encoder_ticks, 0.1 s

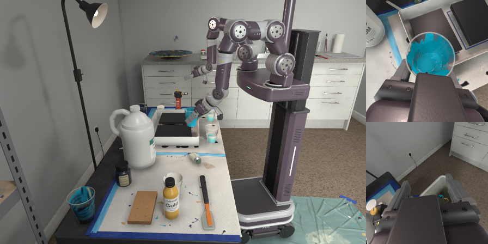R joints 50 28 44 109 0 -63 0, 358 -547 212, 57 -68 -46, -77 -64 0, 86. L joints 3 25 52 99 -43 -38 -3, 468 114 146, 54 -40 -74, -67 -73 -10, 63. Torso joints 766. Base. Camera 682 1255 648, -13 -90 -41, -99 15 -2
2621,2363,2550,3283,2046,1334,2046,86,2079,2328,2634,3171,1558,1613,2011,63,766,0,0,2048

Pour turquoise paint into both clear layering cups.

2621,2363,2550,3284,2046,1334,2045,86,2153,2382,2597,3122,1513,1630,2053,62,766,0,0,2048
